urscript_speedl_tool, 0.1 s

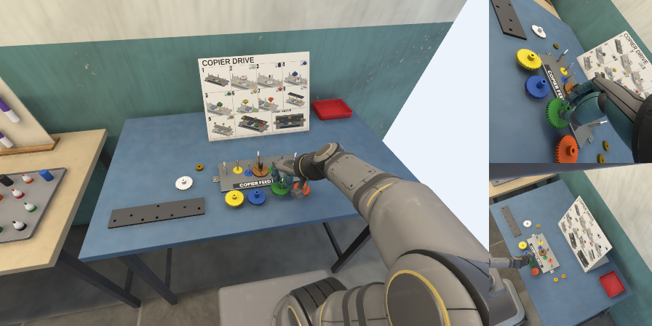R 107 505 396, -1 100 6, -59 -5 80, 7, tips 13 28 104, 20 47 105, 6 49 106. Base. Head -9 47. Camera 574, 0 73 69, 100 0 0

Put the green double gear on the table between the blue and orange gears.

speedl(in_tool([0.001, -0.002, 0.050, 0.01, 0.01, -0.05]), a=5)
rq_move(255)
set_thumb([0.000, -0.018, 0.004])
set_index([0.000, 0.000, 0.000])
set_middle([0.000, 0.000, 0.000])
set_base([0.000, 0.000, 0.00])
set_head([0.00, 0.00])
